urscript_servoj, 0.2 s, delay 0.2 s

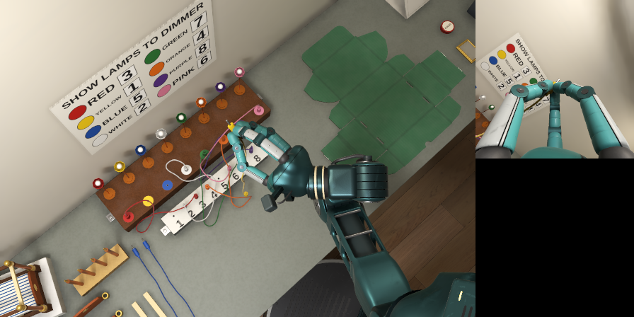R joints 51 50 144 77 -108 77, 480 -195 1365, 97 -24 9, -25 -83 50, 4, tips 0 -12 153, 4 3 150, -12 7 153. Torso joints 677. Base. Camera 352 89 2211, 13 -27 -96, -91 -41 0
servoj([0.8961, 0.8683, 2.5163, 1.3373, -1.8903, 1.3409])
rq_move(247)
set_thumb([0.000, -0.012, 0.153])
set_index([0.004, 0.003, 0.150])
set_middle([-0.012, 0.007, 0.153])
set_torso([0.677])
set_base([0.000, 0.000, 0.0000])

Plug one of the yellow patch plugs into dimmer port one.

servoj([0.6475, 0.8776, 2.4727, 1.3593, -1.9131, 1.3389])
rq_move(255)
set_thumb([0.000, -0.007, 0.151])
set_middle([-0.006, 0.003, 0.150])
